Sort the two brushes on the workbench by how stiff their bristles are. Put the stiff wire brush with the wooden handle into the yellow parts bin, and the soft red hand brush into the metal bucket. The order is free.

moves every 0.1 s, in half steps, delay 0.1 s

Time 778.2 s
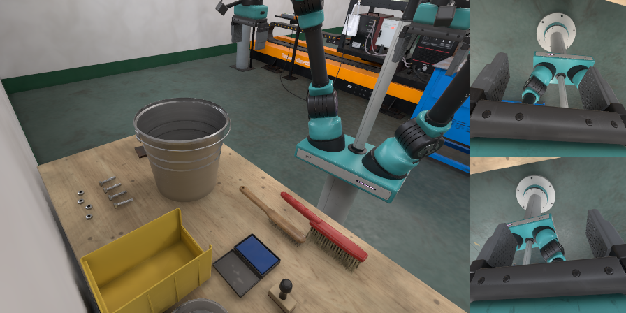C536 R512548474500600500431500572094 L603535394500600500431500573094

hold
R503506494500496500500
R506514483498492500460
R511526471498486500460
R517534462498482500460
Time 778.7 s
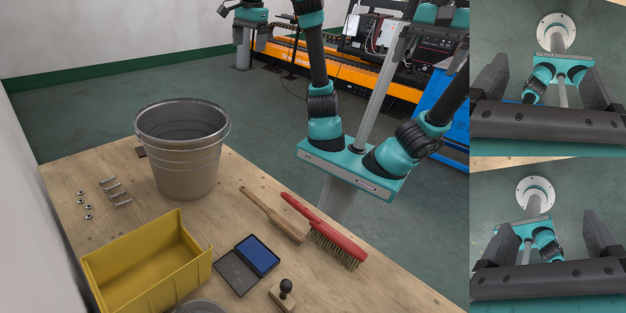C536 R513550471500600499428501569081 L603535394500600500431500573094

R520544450496476498468
R523552442494470497500
R528560435494468497500
R530562431494466499500
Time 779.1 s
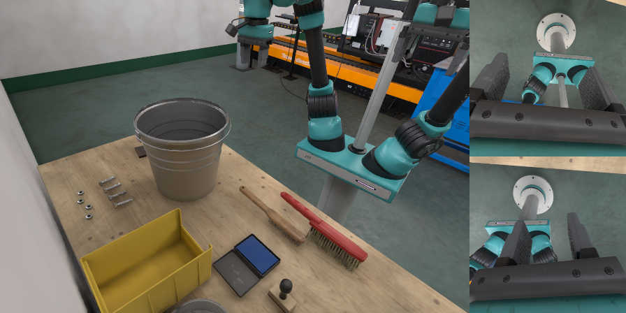C536 R518560460502600497415503553045 L603535394500600500431500573094

R532564429494464499500
R532564431494466499500
R532568429494466499500
R532566429494464499500
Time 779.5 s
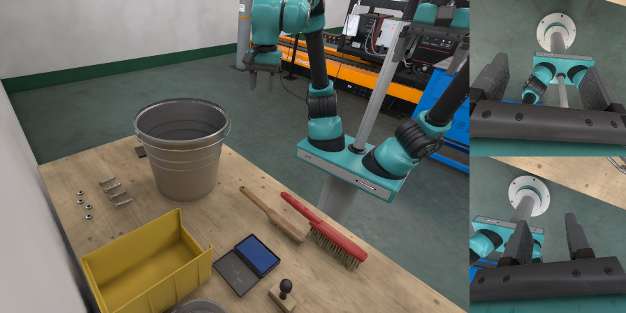C536 R525575444504600494404506529044 L603535394500600500431500573094

R532566429492464499500
R534566431492466499500
R534568430492466499500
R534570430492464499500
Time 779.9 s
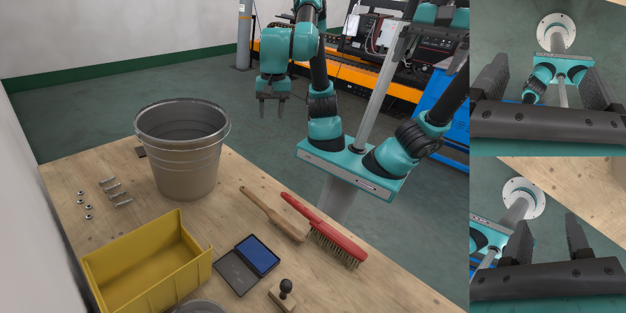C536 R533589429507599490400507502044 L603535394500600500431500573094

R534568431492464499500
R536568432492466499500
R536570432492466501500
R536570432492464501500
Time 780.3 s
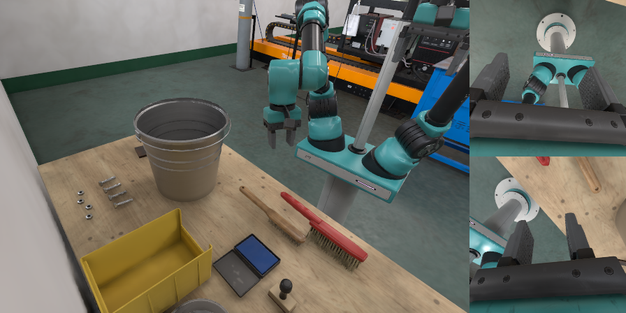C536 R541605413511599487404507475044 L603535394500600500431500573094

R534566433492466501500
R534566435492468501500
R533562441492470501500
R528556447492474501500
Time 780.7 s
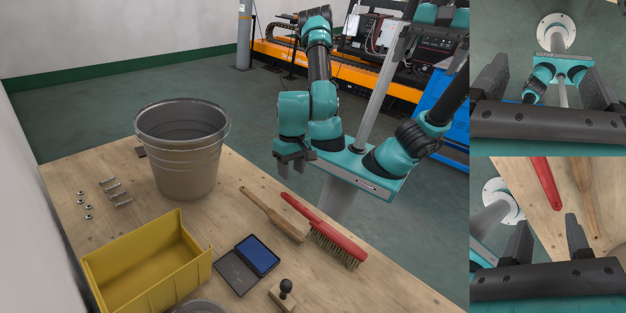C536 R549620399514598485413504450044 L603535394500600500431500573094

R525546455492476501500
R520540464494480501500
R515532472496486502500
R513524477496490502500
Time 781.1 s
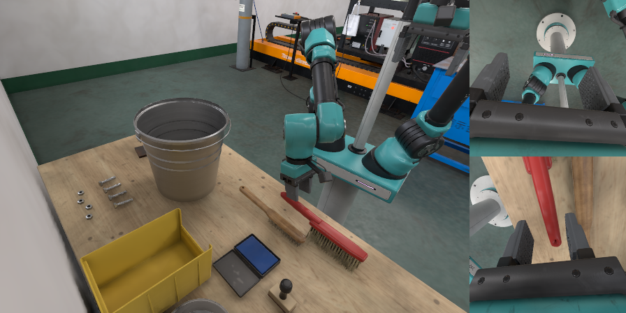C536 R554630390516597483423501436044 L603535394500600500431500573094

R510514487498494500500
hold
hold
R500502500
R500512498
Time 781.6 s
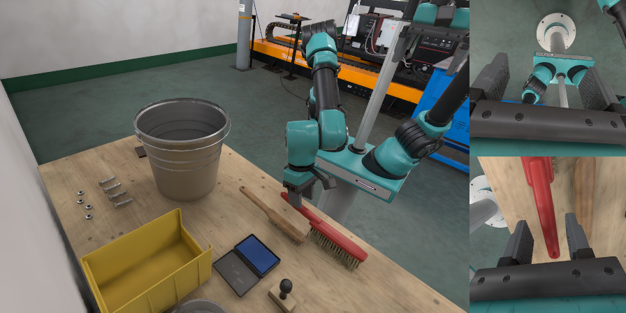C536 R555632387516597482425500434044 L603535394500600500431500573094

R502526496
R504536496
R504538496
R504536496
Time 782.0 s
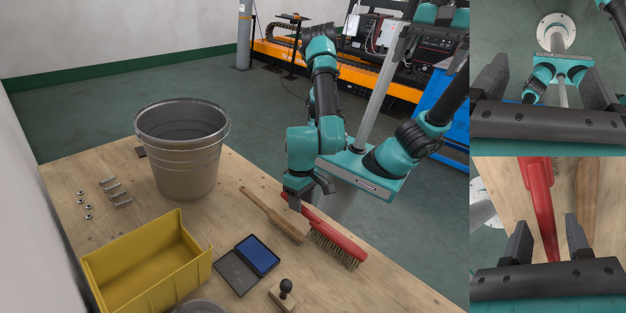C536 R556637387516597482425500434044 L603535394500600500431500573094

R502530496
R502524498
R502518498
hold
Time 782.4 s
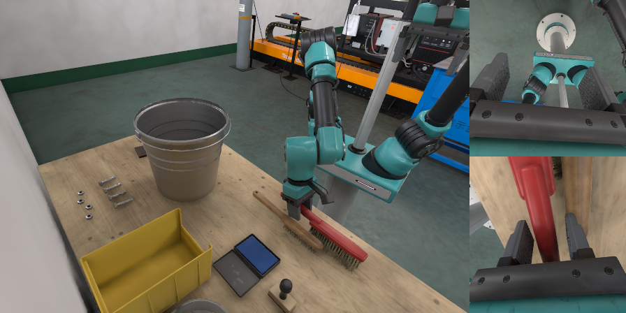C536 R557644386516597482425500434044 L603535394500600500431500573094

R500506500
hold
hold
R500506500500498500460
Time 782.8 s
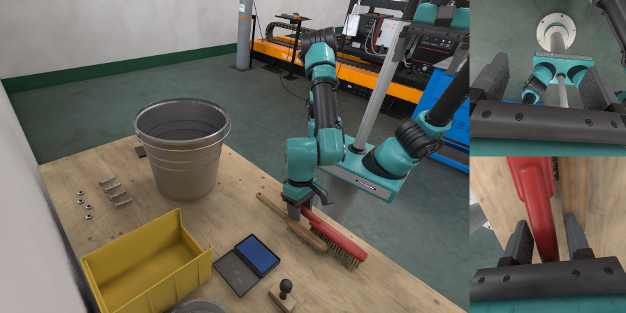C536 R557645386516597482425500434044 L603535394500600500431500573094

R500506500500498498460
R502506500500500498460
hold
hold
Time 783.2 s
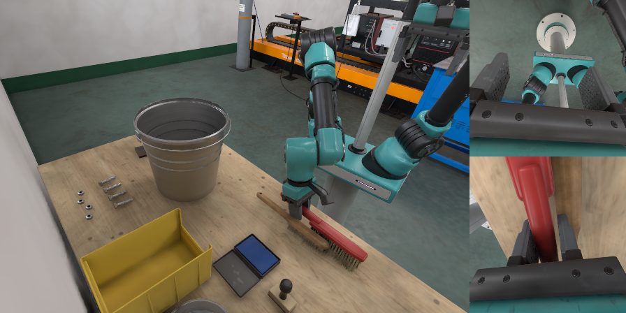C536 R556644386515597482426499433023 L603535394500600500431500573094

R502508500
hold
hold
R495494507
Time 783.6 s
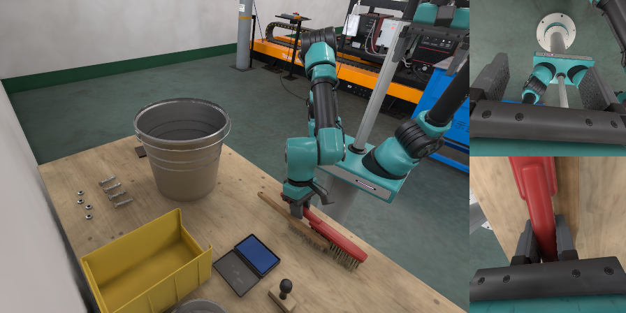C536 R556644386515597481425499433022 L603535394500600500431500573094

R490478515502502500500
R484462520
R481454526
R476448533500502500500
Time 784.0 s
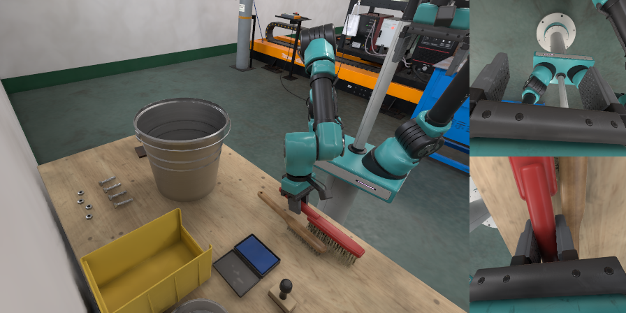C536 R555640389514597483425499434022 L603535394500600500431500573094

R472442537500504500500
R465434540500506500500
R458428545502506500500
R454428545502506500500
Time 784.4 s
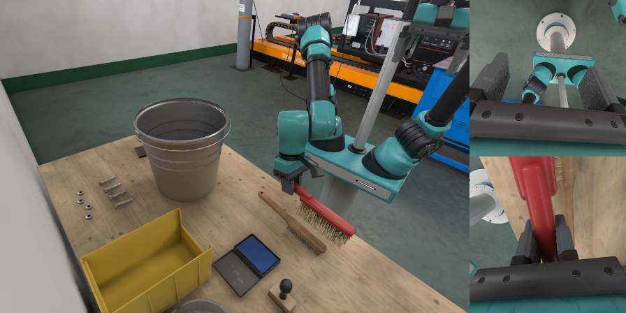C536 R548628397513598483423499436022 L603535394500600500431500573094

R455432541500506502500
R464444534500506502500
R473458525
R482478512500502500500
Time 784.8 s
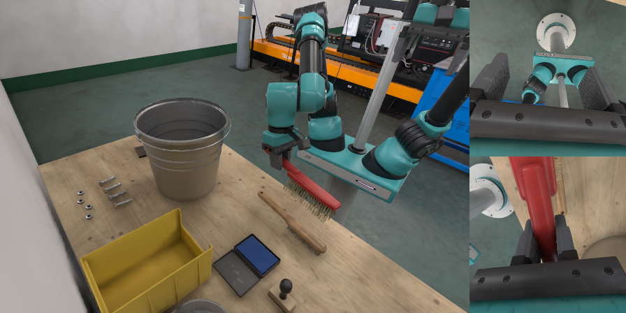C536 R539614406511598484420499439022 L603535394500600500431500573094

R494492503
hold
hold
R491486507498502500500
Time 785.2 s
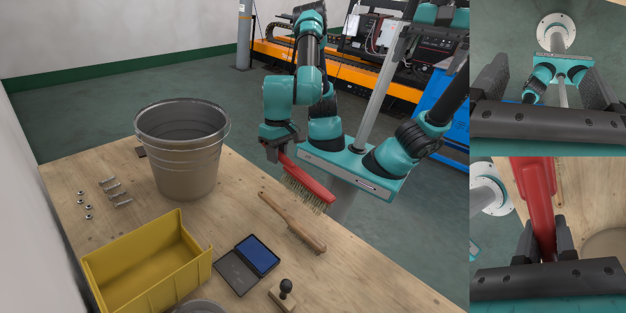C536 R537611407510598484420499440022 L603535394500600500431500573094

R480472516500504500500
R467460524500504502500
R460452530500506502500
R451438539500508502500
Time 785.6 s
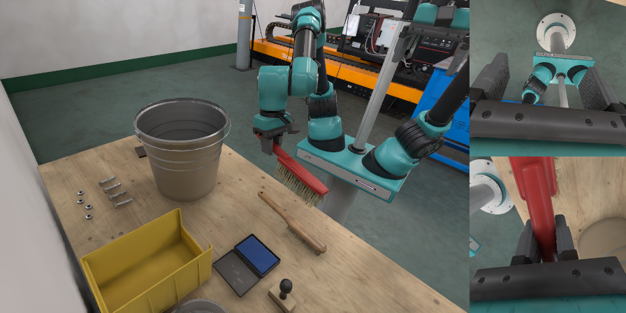C536 R531605411508598485418498442022 L603535394500600500431500573094

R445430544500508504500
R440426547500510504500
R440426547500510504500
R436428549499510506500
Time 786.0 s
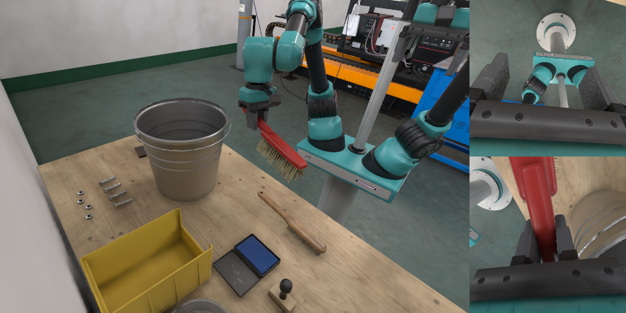C536 R521591420505599485415496447022 L603535394500600500431500573094

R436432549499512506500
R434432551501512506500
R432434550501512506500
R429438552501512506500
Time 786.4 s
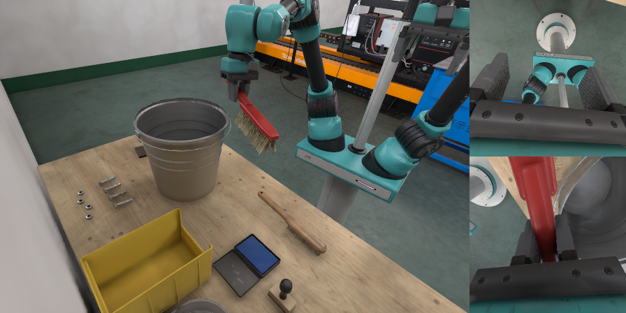C536 R504574432498599486411492455022 L603535394500600500431500573094

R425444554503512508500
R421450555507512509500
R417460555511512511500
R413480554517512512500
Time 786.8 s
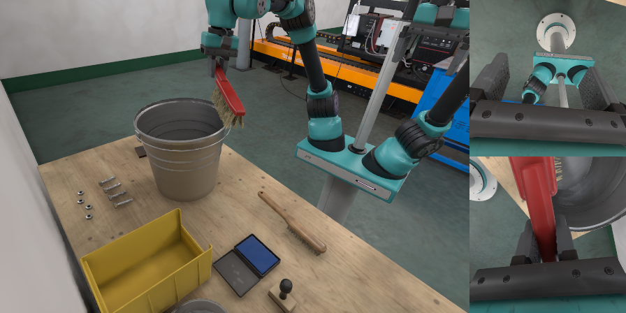C536 R489563443492599489408488462022 L603535394500600500431500573094

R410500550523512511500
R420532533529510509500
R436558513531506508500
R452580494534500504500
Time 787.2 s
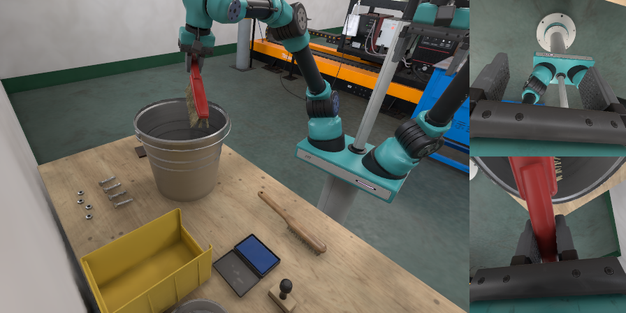C536 R469565453483598511406487469022 L603535394500600500431500573094

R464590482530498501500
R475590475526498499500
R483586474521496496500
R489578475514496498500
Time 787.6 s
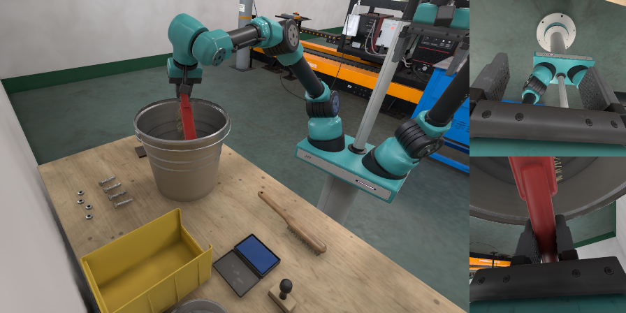C536 R462584450482593532406494466022 L603535394500600500431500573094

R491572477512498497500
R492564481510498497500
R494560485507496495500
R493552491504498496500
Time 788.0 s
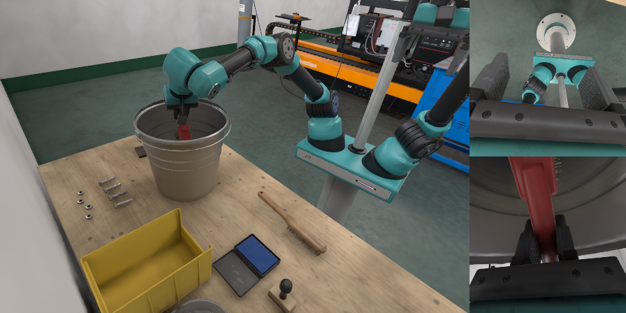C536 R460599445483590541407499463022 L603535394500600500431500573094

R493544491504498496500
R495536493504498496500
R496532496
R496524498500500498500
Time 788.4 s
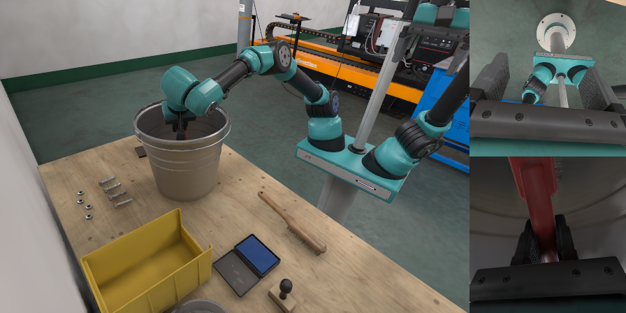C536 R458609444485588544408503462022 L603535394500600500431500573094

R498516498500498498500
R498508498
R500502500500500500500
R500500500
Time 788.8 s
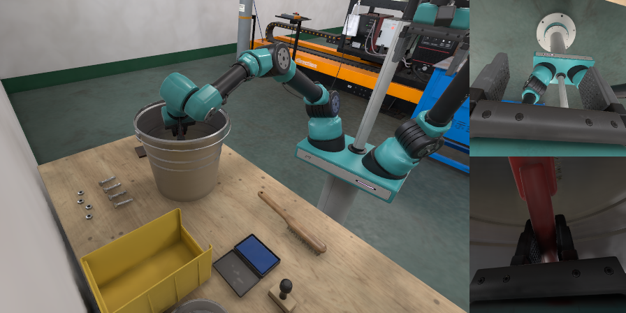C536 R458612444485588545408504461022 L603535394500600500431500573094

hold
R500500500500500500522
R500500500
hold
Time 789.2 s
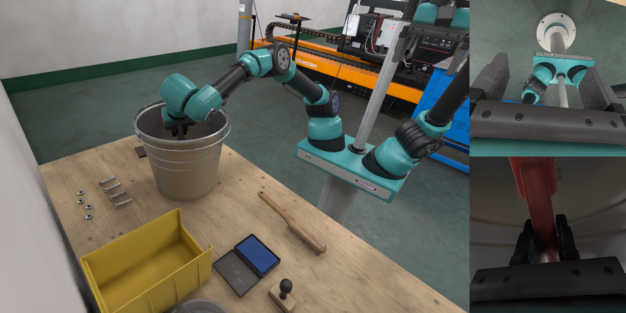C536 R458612444485588546408504462029 L603535394500600500431500573094

hold
hold
hold
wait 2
R503488490496498500500
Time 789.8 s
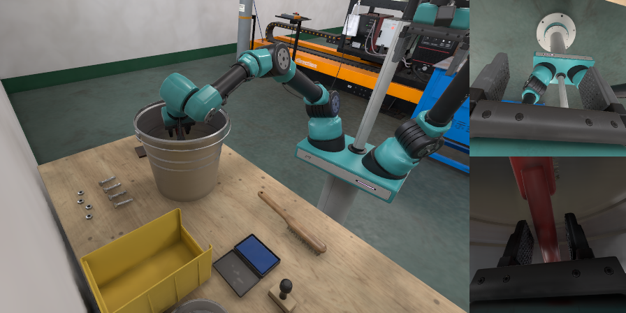C536 R458612444485588545408504462044 L603535394500600500431500573094

R508474481492498501500
R517462472490496501500
R524452467486494500500
R533440460482494498500
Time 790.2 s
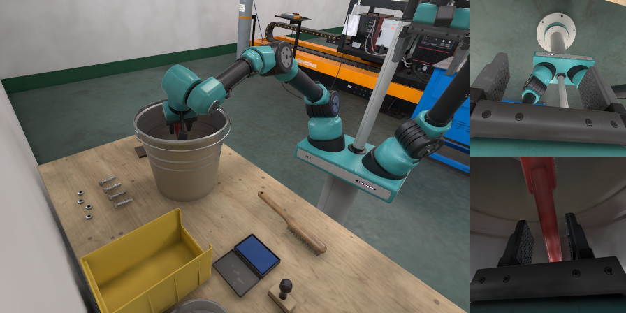C536 R461606439483591539409501459044 L603535394500600500431500573094

R541434456480494498500
R553432456476494495500
R565430457475492493500
R573434458475492493500
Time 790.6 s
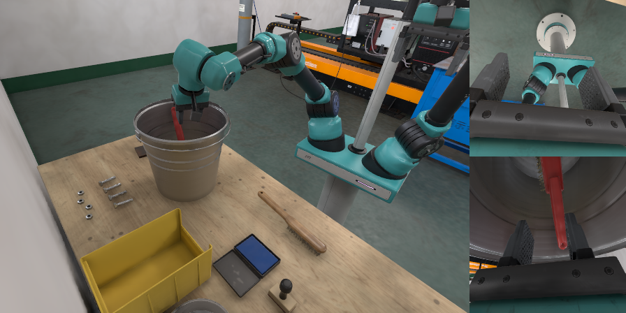C536 R471591430485596523411496455044 L603535394500600500431500573094

R581442461475492491500
R587456462473494489500
R593472461473494487500
R599488459476492485500
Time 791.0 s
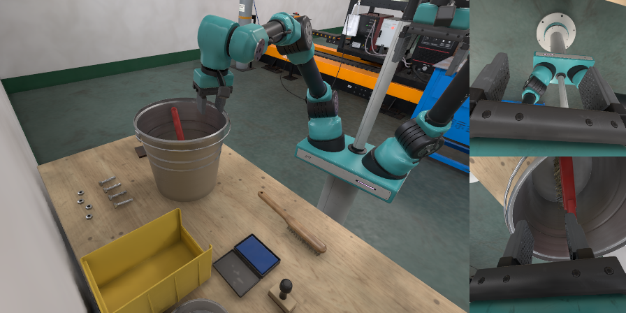C536 R489580421491600503413493451044 L603535394500600500431500573094

R599506459476492485516
R597526461476494483500
R591542464478496481500
R585556466480496482500
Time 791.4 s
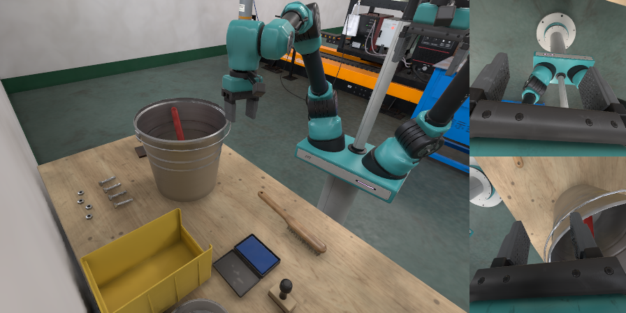C536 R511583412503599485415494448059 L603535394500600500431500573094

R578566469480494484500
R570576470480494484500
R560582473480496482500
R551588474480496482500
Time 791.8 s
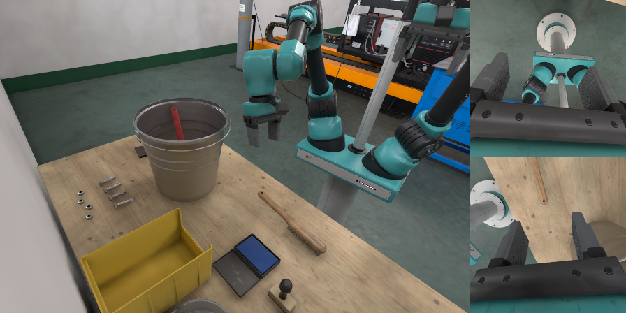C536 R528598406516594471417497445060 L603535394500600500431500573094

R541592477480494484500
R531596477482494486500
R522596480484494486500
R512586483484496486500
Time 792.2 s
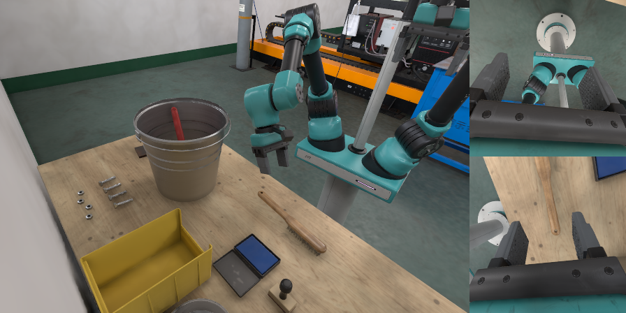C536 R536618400528587459419499442060 L603535394500600500431500573094

R504578486485496488500
R501566490489496491500
R499554494491498493500
R498540496493498493500
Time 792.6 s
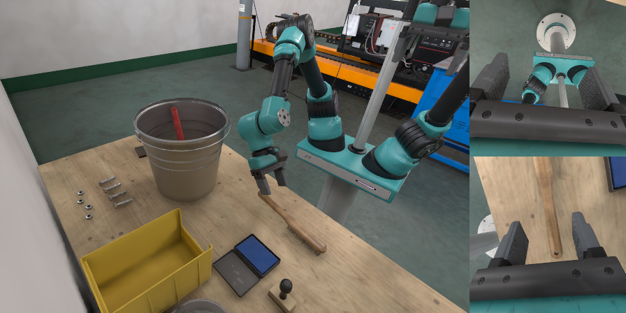C536 R538633397537579451420500440060 L603535394500600500431500573094

R498528496495498495500
R498514498
hold
hold
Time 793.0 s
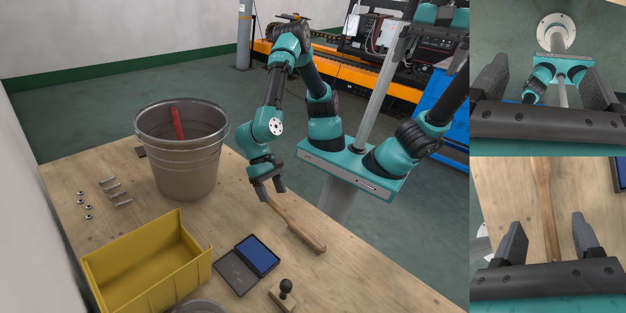C536 R537639397539577449421500439060 L603535394500600500431500573094

R500500500
R500502498
R502512496
R507522493
R509530491
R509532491500500500484
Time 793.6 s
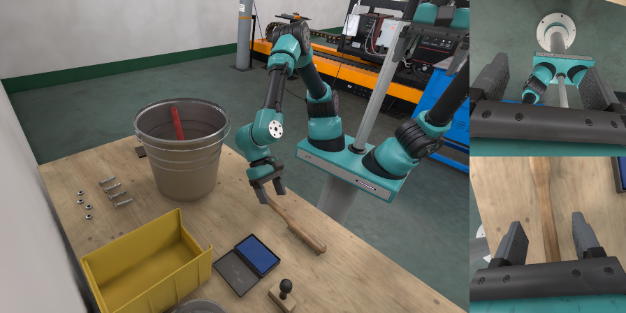C536 R538641396539577449421500439060 L603535394500600500431500573094

R505528493
R505524493
R505520495
R504516496
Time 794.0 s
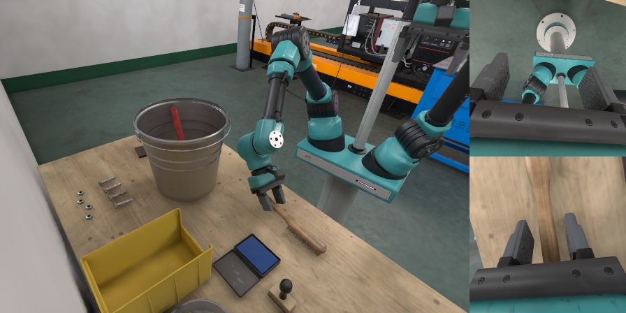C536 R539647394539577449421500439044 L603535394500600500431500573094

hold
R500502498
hold
hold
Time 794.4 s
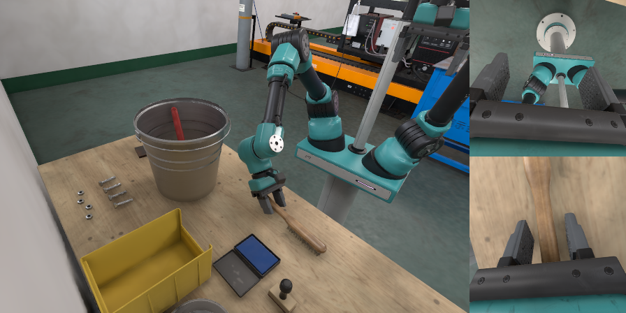C536 R540649393539577449421500439044 L603535394500600500431500573094

R500500500500500500460
R500500500500500500460
R500500500500500500460
R500500500500500500467
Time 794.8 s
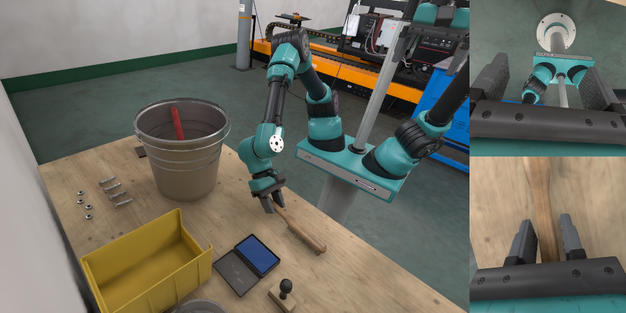C536 R540649393539577449421500439029 L603535394500600500431500573094

hold
hold
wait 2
R498488496500502502500
R495474491501504506500
